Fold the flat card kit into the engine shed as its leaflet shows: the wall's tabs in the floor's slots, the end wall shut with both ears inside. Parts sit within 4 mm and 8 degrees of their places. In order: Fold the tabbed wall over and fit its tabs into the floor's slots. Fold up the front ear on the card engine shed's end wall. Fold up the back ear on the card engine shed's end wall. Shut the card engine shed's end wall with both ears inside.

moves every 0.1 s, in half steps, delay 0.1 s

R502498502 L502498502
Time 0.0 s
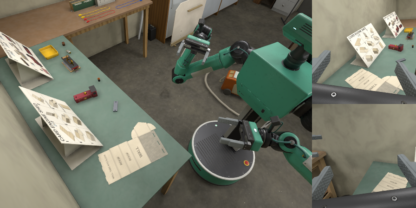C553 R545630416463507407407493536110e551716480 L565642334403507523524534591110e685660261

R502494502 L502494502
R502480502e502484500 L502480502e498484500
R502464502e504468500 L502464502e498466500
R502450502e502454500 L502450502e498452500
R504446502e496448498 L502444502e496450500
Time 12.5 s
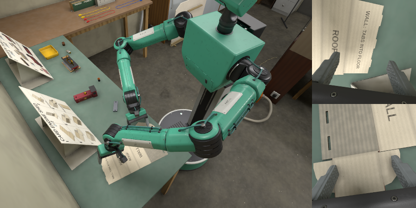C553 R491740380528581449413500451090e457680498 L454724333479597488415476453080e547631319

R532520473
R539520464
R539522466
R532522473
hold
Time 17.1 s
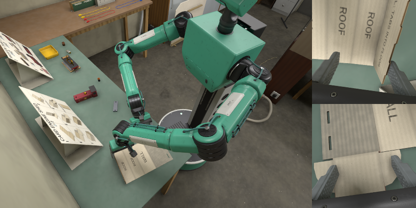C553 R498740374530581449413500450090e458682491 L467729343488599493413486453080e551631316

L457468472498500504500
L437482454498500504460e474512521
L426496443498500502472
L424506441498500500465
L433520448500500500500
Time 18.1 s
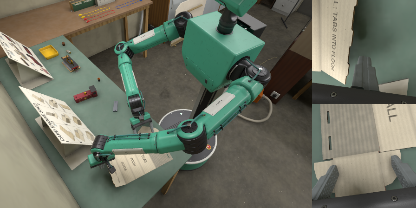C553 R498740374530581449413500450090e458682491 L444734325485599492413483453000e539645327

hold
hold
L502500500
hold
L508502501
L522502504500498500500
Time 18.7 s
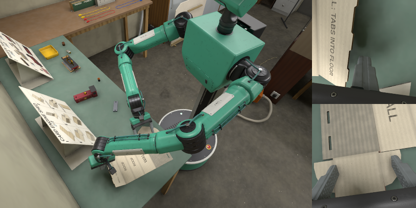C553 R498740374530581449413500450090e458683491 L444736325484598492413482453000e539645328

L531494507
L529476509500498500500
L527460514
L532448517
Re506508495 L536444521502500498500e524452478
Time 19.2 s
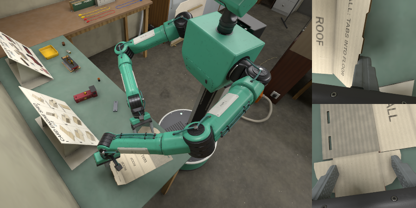C553 R498740374530581449413500450090e458683491 L452729328484598491414482452000e546637320

L540446522503500494500e522456482
L542450524505500489514e519464486
L540454522509500485509e517470490
L540456524510500483508
L544462524512500481500
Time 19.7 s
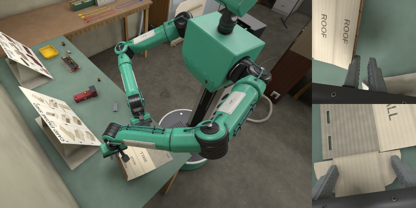C553 R498740374529581449413500450090e458682491 L463716334494600496413493451014e551627316

L547470526512500477510
L549480526514500475500
L549488530514500475508
L549496528516500474500e496506502
L549502526514500475500
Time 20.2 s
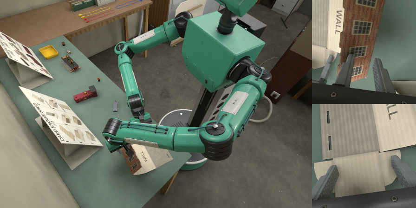C553 R498740374529581449413500450090e458682491 L474711341512599507414514452032e553626315

L546506524512500477500
L536508521510500483500
L519506510
hold
hold
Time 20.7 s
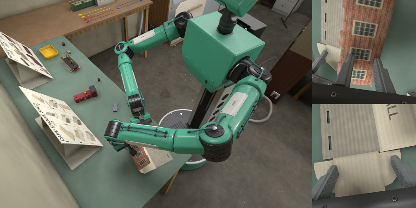C553 R498740374529581449413500450090e458682491 L482712345526595515417530454032e553628315

hold
L504510504502500498500
L509520505502500496500
L511526505
L509530505
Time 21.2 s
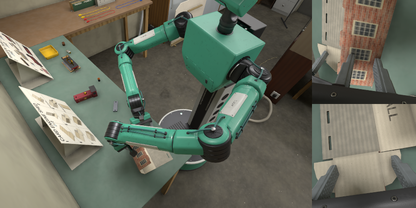C553 R498740374529581449413500450090e458683491 L483714346528595516417532454032e552629315

L509530505498500504500
L509534507497500506500e502510498
L507534505493500513500e509502493
L504524504490500519500e517492488
L504510502488500523500e521484486
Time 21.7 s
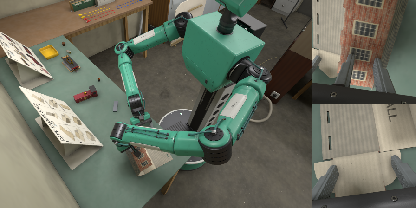C553 R498740374529581449413500450090e458683491 L485721346521597512415524452032e554631314

L502498502486500527500e523476486
L500490500485500530500
L498488500485500528500
L489494495
L479500488500500500522
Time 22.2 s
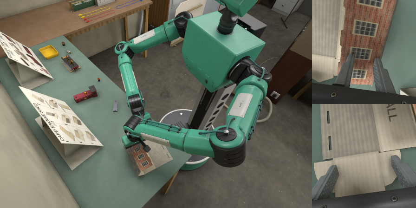C553 R498740374529581449413500450090e458682491 L485720347498600499413497451032e560624310

L477512486509500485500
L481518488516500474529
L487522491519500468500
L492526497519500464515
L500528500519500464500e448548541
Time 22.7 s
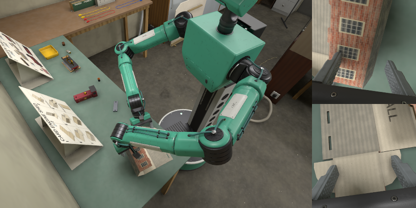C553 R498740374529581449413500450090e458682491 L480724344521597512415524452089e551634315

L504528504519500466500
L509528505521500466500
L511530505519500466500
L513528507519500464500
L517526508517500468491
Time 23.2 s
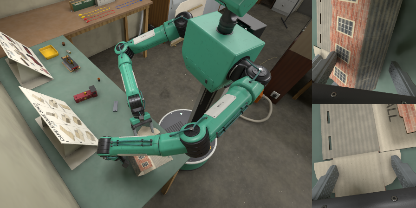C553 R498740374529581449413500450090e458683491 L481731345547584527427554459089e542645324

L517514510510500481500
L517500508503500492490
L517492506502500496500
L521494508504500496506
L523496510505500491500e500502500
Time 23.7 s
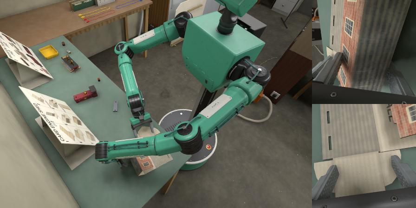C553 R498740374529581449413500450090e458683491 L485732347558574533435567464071e538653330

L523496512505500489508
L517490510
L517484508498500502500
L517484510493500513500
L521484510488500521500
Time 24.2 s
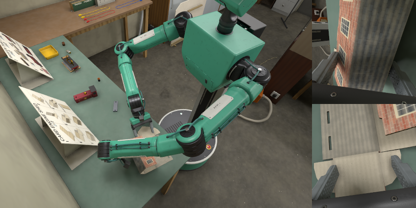C553 R498740374530581449413500450090e458682491 L489729349560573533436568464084e540651327

L521486512486500525500e542454454
L523486512486500525506e538452460
L523490512486500525500
L521490510485500528497
L521492510485500528500
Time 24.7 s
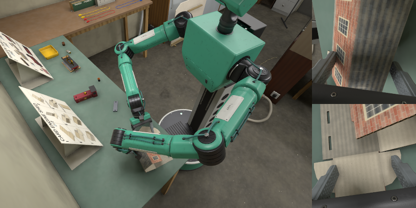C553 R498740374529581449413500450090e458682491 L494726352539589522422545456091e551638315

L523494512486500525504
L523496512486500525500
L523498512484500526500e531466483
L523500512485500528497e525468488
L523500512486500525500
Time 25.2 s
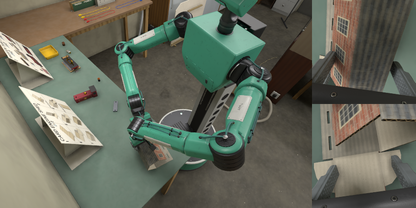C553 R498740374529581449413500450090e458683491 L499725355512599506414514452093e563627308

L523502512486500525504
L521504510485500528500
L519504512488500523500
L521504512490500519500
L521508510488500521500e511512493
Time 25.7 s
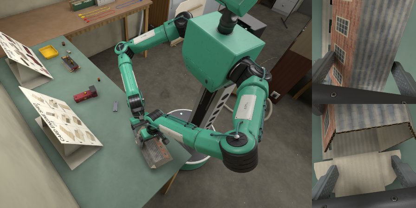C553 R498740374529581449413500450090e458682491 L505725358489599494414487451097e568623305

L517510508486500525500e517532488
L511508507492500517500e515530489
hold
hold
hold
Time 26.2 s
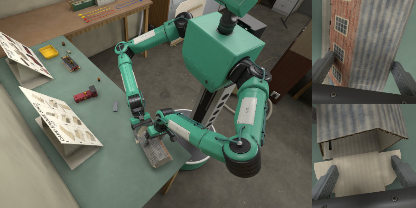C553 R498740374529581449413500450090e458683491 L507726359477596487416473453097e571627303

L508506503495500509500
L515510509488500519500
L519510510486500523500
L517510510488500523500
L515512509488500521500
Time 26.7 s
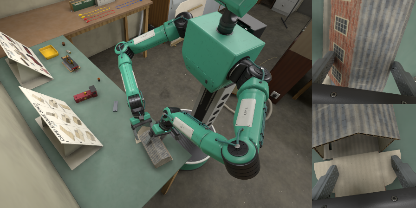C553 R498740374529581449413500450090e458683491 L510727360464591479421458455097e572631303

L513512507488502521500
L511514505490502519500
L509512505490500519493e506546497
L504508504492500517500e506542499
L498508500493500513490
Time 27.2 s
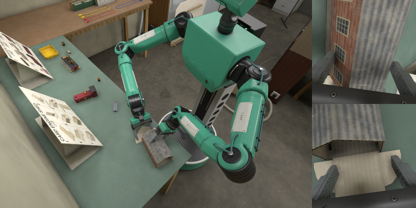C553 R498740374529581449413500450090e458683491 L513729362447580470431440461091e572641303

L494508497495500511496e504528502
L492508497495500509500e506528499
L494506497497500506500e504522502
hold
hold
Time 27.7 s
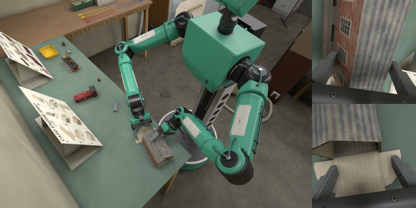C553 R498740374529581449413500450090e458683491 L512730362441573467436432464087e574648303

hold
L498504498500500498504
hold
L498504500500502500497
hold
L500504500
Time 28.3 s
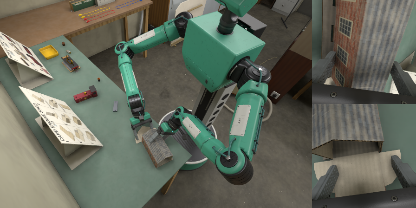C553 R498740374529581449413500450090e458683491 L512730362440573467437432464088e574648302

hold
L500504500500500498503
L500504502502500496500
L502504502502500496504
L502506502504500496500
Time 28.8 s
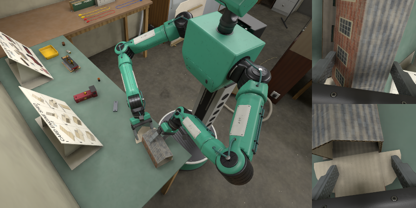C553 R498740374529581449413500450090e458683491 L512730362441574467436432464095e574648303

L502504502502500496500
L504506502502500496500
L504506502502500496500
hold
L502506502502500496505
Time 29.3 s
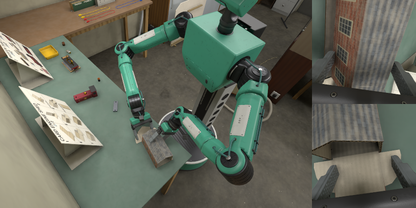C553 R498740374529581449413500450090e458683491 L512730362442575467435434463096e574648302

hold
L502504500502500498497
hold
hold
hold
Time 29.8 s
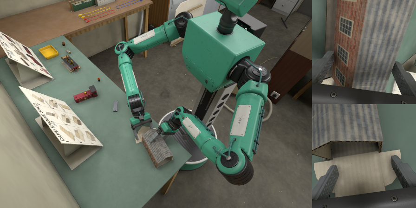C553 R498740374529581449413500450090e458683491 L512731362442575468435434463098e574648302

L502496498509500485508
L501486494515500472512
L497470484517500468500
L496462474519500466500
L501472472519500466500e521430492
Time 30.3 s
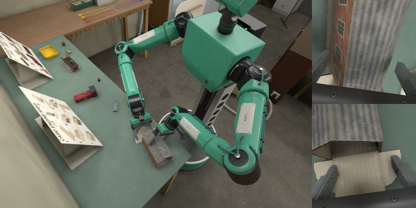C553 R498740374529581449413500450090e458683491 L513727360457587476424451457110e576640301

L508488473519500468500e520450494
L508500479515500472500
L505502486514500479500
L505504489512500481500
L505508489510500479500
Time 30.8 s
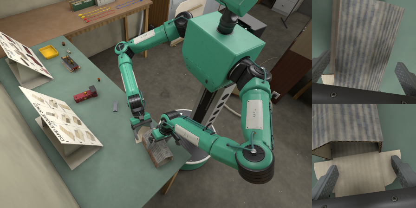C553 R498740374529581449413500450090e458682491 L514725354480597490415478452110e581629299

L505524489514500475500
L505540489515500470500
L501550492510500481500
L498550496e479528508
L498540498500500498500e484522505
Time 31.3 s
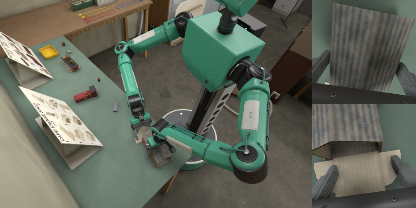C553 R498740374529581449413500450090e458682491 L514734352500600500413500451110e578632300

L498526498500500500500e486512505
L500512500e494506503
L500506500
hold
L500498500500500500474
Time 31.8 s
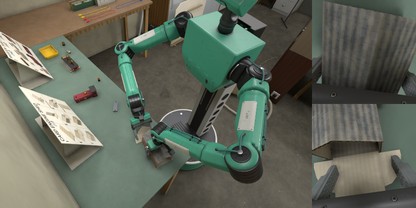C553 R498740374529581449413500450090e458682491 L514739352500600500413500451110e575635301

hold
hold
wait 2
L502508500
L502514502500500500490
hold
